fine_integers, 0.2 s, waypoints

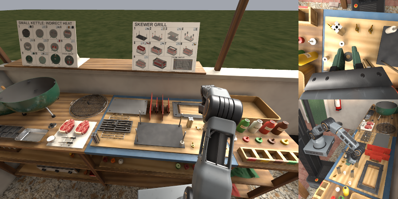R 472 -251 149, -51 -4 -86, -9 100 0, 22. Base. Camera 25 158 718, 77 -7 -63, -9 -100 0
47169,-25074,14929,1153,-25983,267,2201,0,0,0

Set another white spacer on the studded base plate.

49258,-20382,17723,4370,-25736,1419,41,17,0,-2
